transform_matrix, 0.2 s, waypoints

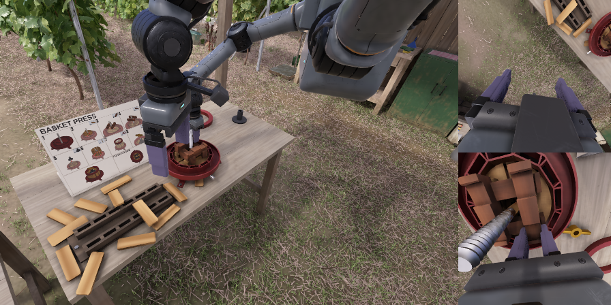R 485 -132 915, -1 0 -100, 86 -50 -1, 27. L 324 425 1305, 0 0 -100, 0 -100 0, 94. Base. Camera 156 756 1610, 13 -76 -63, -97 -23 8
right matrix: 0.502 0.865 -0.006 0.485 0.865 -0.502 0.000 -0.132 -0.003 -0.006 -1.000 0.915; gripper: 0.027
left matrix: 1.000 0.000 0.000 0.324 0.000 -1.000 -0.001 0.425 0.000 0.001 -1.000 1.305; gripper: 0.094
base: 0.000 0.000 0.000

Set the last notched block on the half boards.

right matrix: 0.502 0.865 -0.004 0.485 0.865 -0.502 0.001 -0.132 -0.001 -0.005 -1.000 0.909; gripper: 0.000
left matrix: 1.000 0.000 0.000 0.324 0.000 -1.000 0.000 0.425 0.000 0.000 -1.000 1.305
